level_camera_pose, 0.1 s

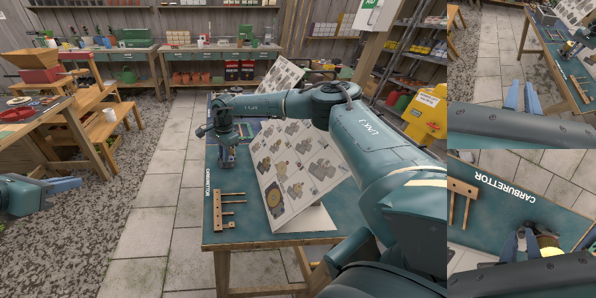R 0 445 531, 0 100 1, -63 0 78, 17. L -355 319 290, 22 57 79, 96 0 -27, 12. Base. Camera 512, 0 61 79, 100 0 0
R500611383500600501437500578017 L411580322522557579596500473012 B500500500

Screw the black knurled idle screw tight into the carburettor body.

R500611383500600501411500546017
